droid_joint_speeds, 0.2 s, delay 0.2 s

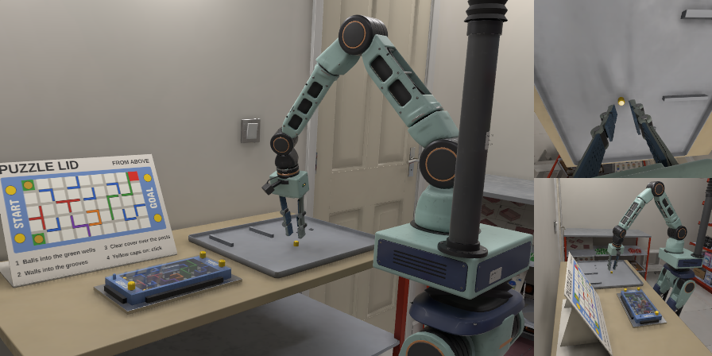R joints -9 35 -1 110 -27 36 -74, 508 -15 56, 7 -28 -96, 97 24 0, 30. Torso joints 423. Base. Camera -516 1041 459, 73 -67 -17, -67 -74 3

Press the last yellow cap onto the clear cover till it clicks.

[-0.02, 0.05, -0.02, 0.03, -0.03, -0.08, 0.04, 0.78, 0.000, 0.000, 0.000, 0.00]
